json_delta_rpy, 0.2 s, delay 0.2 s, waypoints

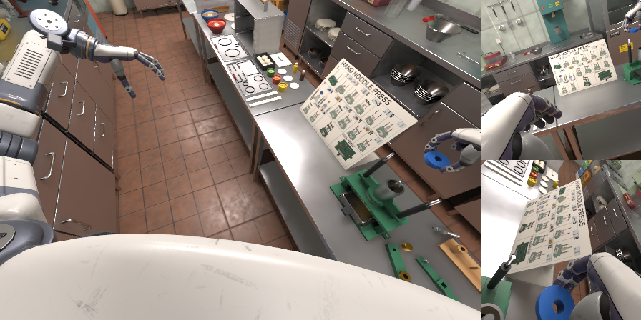R 477 -493 1068, 0 -1 -100, 99 16 0, 47, tips 15 15 124, 24 76 125, 7 78 125, -10 43 56, -22 42 51. L 566 375 1143, -14 -42 -90, -59 76 -26, 90, tips 15 6 124, 20 -99 125, 4 -99 125, -12 -99 121, -28 -99 105. Base. Head 9 58. Camera 118 11 1502, 52 8 -85, 16 -99 0

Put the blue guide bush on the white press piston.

{"right": {"position": {"x": -42.2, "y": 50.4, "z": -36.2}, "rotation": {"roll": 0.1, "pitch": 0.2, "yaw": -9.0}, "grip": 0.35, "thumb": {"thumb_x": 0.7, "thumb_y": 14.7, "thumb_z": -1.9}, "index": {"index_x": -0.6, "index_y": -7.9, "index_z": -1.0}, "middle": {"middle_x": -0.1, "middle_y": -8.2, "middle_z": -1.8}, "ring": {"ring_x": 0.2, "ring_y": -0.5, "ring_z": 0.1}, "little": {"little_x": 0.6, "little_y": -0.5, "little_z": 0.9}}, "left": {"position": {"x": 0.3, "y": -0.4, "z": -0.5}, "rotation": {"roll": 0.3, "pitch": 0.3, "yaw": 0.3}, "grip": 0.95, "thumb": {"thumb_x": 0.1, "thumb_y": 0.2, "thumb_z": 0.0}, "index": {"index_x": 0.1, "index_y": -0.8, "index_z": 0.0}, "middle": {"middle_x": 0.0, "middle_y": 0.6, "middle_z": 0.0}, "little": {"little_x": 0.3, "little_y": 0.5, "little_z": 0.0}}, "head": {"pan": -0.1, "tilt": 0.0}}
